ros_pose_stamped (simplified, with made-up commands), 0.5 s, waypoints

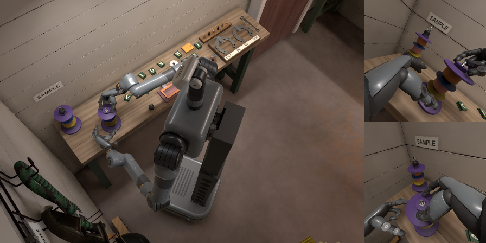R 534 -15 181, -5 62 -78, 99 -4 -10, 27, tips 18 16 124, 26 75 125, 6 45 63, -14 42 56. L 514 68 90, 23 -91 -34, -97 -24 0, 93, tips 17 8 123, 29 -101 125, 6 -102 125, -13 -40 67. Base. Camera -88 600 1685, 13 -42 -90, -93 -37 4
right_pose: {position: {x: 0.5343, y: -0.0146, z: 0.1808}, orientation: {x: -0.693, y: -0.641, z: -0.206, w: 0.260}}
right_gripper: {position: 0.0270}
right_thumb: {thumb_x: 0.0177, thumb_y: 0.0165, thumb_z: 0.1239}
right_index: {index_x: 0.0261, index_y: 0.0752, index_z: 0.1250}
right_middle: {middle_x: 0.0056, middle_y: 0.0449, middle_z: 0.0633}
right_ring: {ring_x: -0.0135, ring_y: 0.0424, ring_z: 0.0564}
left_pose: {position: {x: 0.5140, y: 0.0685, z: 0.0895}, orientation: {x: 0.645, y: -0.504, z: 0.454, w: 0.352}}
left_gripper: {position: 0.0934}
left_thumb: {thumb_x: 0.0170, thumb_y: 0.0083, thumb_z: 0.1233}
left_index: {index_x: 0.0286, index_y: -0.1011, index_z: 0.1251}
left_middle: {middle_x: 0.0056, middle_y: -0.1022, middle_z: 0.1250}
left_ring: {ring_x: -0.0131, ring_y: -0.0403, ring_z: 0.0668}
base: {forward: 0.0000, left: 0.0000, turn_left: 0.000}

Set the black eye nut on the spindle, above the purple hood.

right_pose: {position: {x: 0.5399, y: -0.0717, z: 0.2056}, orientation: {x: -0.692, y: -0.641, z: -0.206, w: 0.260}}
right_gripper: {position: 0.0330}
right_thumb: {thumb_x: 0.0167, thumb_y: 0.0125, thumb_z: 0.1239}
right_index: {index_x: 0.0269, index_y: 0.0790, index_z: 0.1249}
right_middle: {middle_x: 0.0056, middle_y: 0.0443, middle_z: 0.0752}
right_ring: {ring_x: -0.0132, ring_y: 0.0404, ring_z: 0.0668}
left_pose: {position: {x: 0.5139, y: 0.0683, z: 0.0896}, orientation: {x: 0.645, y: -0.504, z: 0.453, w: 0.352}}
left_gripper: {position: 0.0935}
left_thumb: {thumb_x: 0.0170, thumb_y: 0.0084, thumb_z: 0.1235}
left_middle: {middle_x: 0.0056, middle_y: -0.1023, middle_z: 0.1250}
left_ring: {ring_x: -0.0132, ring_y: -0.0403, ring_z: 0.0665}
